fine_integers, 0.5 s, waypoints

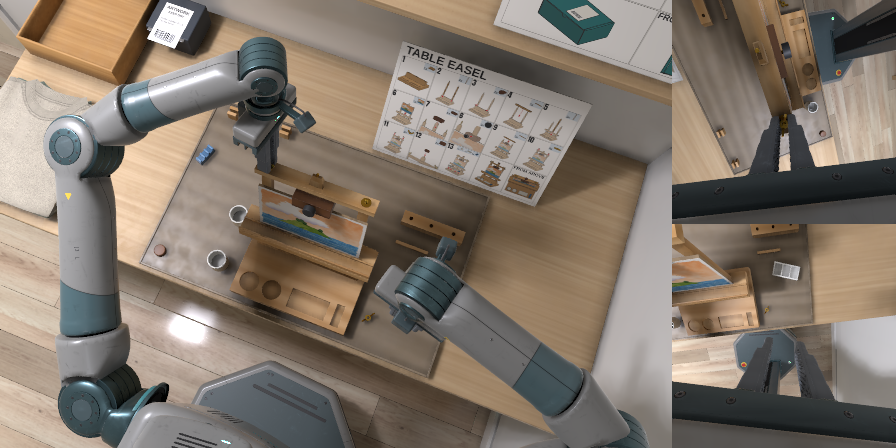R 424 -180 366, 0 0 -100, -20 -98 0, 34. L 578 172 357, -21 -2 -98, -98 7 21, 12. Camera 235 -135 1455, 25 12 -96, 43 -90 0
42393,-18035,36604,-31252,3105,33,3415,57835,17224,35721,20250,-21683,-1955,1218

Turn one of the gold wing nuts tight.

42390,-18054,36600,-31256,3102,41,3415,57832,17196,35790,4276,-28991,-228,39
